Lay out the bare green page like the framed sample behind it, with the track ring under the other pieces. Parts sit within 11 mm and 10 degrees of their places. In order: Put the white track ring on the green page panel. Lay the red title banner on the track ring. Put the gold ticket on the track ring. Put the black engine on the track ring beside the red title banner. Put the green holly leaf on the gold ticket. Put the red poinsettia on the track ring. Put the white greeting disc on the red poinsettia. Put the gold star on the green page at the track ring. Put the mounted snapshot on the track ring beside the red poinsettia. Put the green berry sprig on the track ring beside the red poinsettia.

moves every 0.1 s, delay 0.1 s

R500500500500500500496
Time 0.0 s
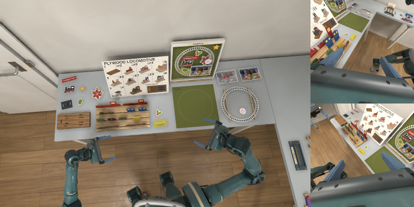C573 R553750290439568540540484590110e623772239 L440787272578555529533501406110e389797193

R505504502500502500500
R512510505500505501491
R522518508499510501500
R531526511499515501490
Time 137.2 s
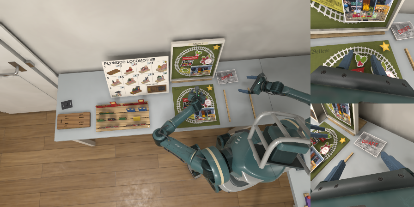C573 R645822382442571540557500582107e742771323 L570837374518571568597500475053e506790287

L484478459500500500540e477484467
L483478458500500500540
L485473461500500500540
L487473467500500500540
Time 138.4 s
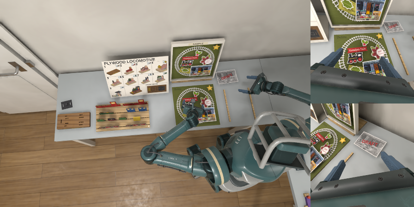C573 R645822382442571540557500582107e742771323 L559817346517571568597500475110e491775261

hold
hold
hold
hold
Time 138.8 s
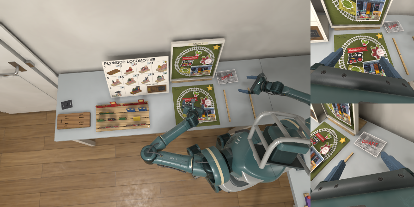C573 R645822382442571540557500582107e742771323 L559817346517571568597500475110e491775261

hold
hold
hold
hold
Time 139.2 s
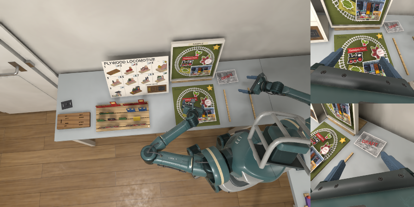C573 R645822382442571540557500582107e742771323 L559817346517571568597500475110e491775261

done
